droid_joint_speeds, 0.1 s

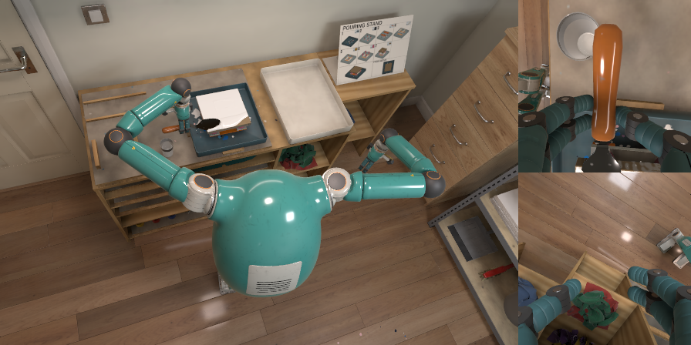R joints 120 126 -125 116 93 -65 -125, 303 -528 39, 1 1 -100, -71 70 0, 48, tips 0 -33 145, 12 32 146, -12 32 146. L joints 88 81 -56 110 -84 98 65, 460 298 144, -4 5 -100, 97 24 -3, 20, tips 0 18 145, 12 -19 146, -12 -18 146. Torso joints 425. Base. Camera -438 237 1476, 44 -16 -88, -11 -99 13

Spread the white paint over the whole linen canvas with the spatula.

[0.00, -0.01, -0.01, 0.00, -0.01, 0.01, 0.01, 0.62, 0.000, 0.000, 0.000, 0.000, 0.000, 0.000, 0.000, 0.000, 0.000, 0.08, -0.24, -0.02, 0.10, -0.02, 0.07, 0.34, 0.96, 0.000, 0.000, 0.000, 0.000, 0.000, 0.000, 0.000, 0.000, 0.000, 0.003, 0.000, 0.000, 0.00]
